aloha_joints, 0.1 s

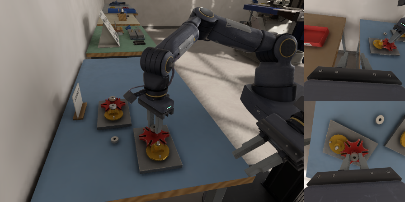R joints 8 70 48 60 115 -80 16, 610 -79 75, 0 0 -100, 41 -91 0, 26. L joints -12 28 -7 138 15 -40 156, 476 159 139, 81 -9 -58, -10 -99 1, 38. Torso joints 512. Camera 759 355 465, -26 -81 -53, -96 29 2
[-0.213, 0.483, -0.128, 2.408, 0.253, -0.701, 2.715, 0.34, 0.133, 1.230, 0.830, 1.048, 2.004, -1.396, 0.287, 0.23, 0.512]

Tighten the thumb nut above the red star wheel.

[-0.212, 0.484, -0.128, 2.408, 0.253, -0.701, 2.716, 0.34, 0.117, 1.213, 0.786, 1.052, 2.038, -1.370, 0.796, 0.17, 0.512]
